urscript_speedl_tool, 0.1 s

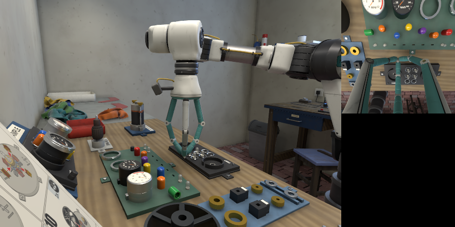R 39 209 524, 0 100 0, 4 0 100, 5, tips 0 -9 199, 7 4 199, -8 5 199. Camera 1126, 0 20 98, 100 -1 0

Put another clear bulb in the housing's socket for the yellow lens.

speedl(in_tool([-0.129, 0.146, 0.008, 0.00, 0.00, 0.00]), a=5)
rq_move(255)
set_thumb([0.000, 0.000, 0.000])
set_index([0.000, 0.000, 0.000])
set_middle([0.000, 0.000, 0.000])
